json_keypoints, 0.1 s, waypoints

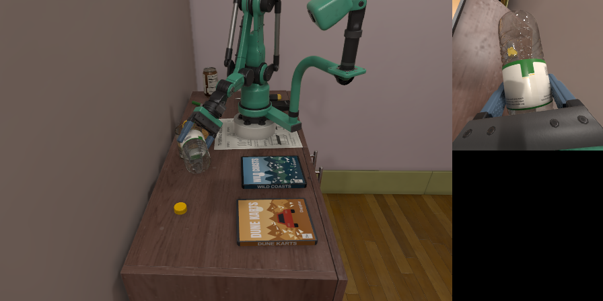R 297 145 114, 75 31 -58, 65 -22 73, 59. Camera 555 783 527, -41 -74 -54, -86 51 -4
{"arm": {"points": [206.4, 108.2, 183.6, 271.0, 153.4, 84.9, 322.3, 136.4, 142.1]}}

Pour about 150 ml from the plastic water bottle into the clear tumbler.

{"arm": {"points": [210.2, 119.5, 186.6, 270.4, 148.3, 79.8, 323.0, 140.6, 134.6]}}
